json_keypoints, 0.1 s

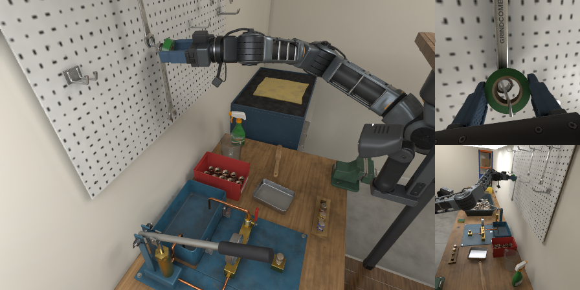R 1043 215 710, 97 23 -6, -23 97 -12, 61. Camera 640 778 917, 33 -71 -62, -91 -41 -2
{"arm": {"points": [926.2, 187.7, 716.7, 1052.3, 176.0, 714.3, 1033.4, 254.0, 704.8]}}

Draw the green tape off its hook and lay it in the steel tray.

{"arm": {"points": [934.8, 184.5, 715.8, 1059.8, 181.6, 711.4, 1041.0, 249.4, 702.8]}}
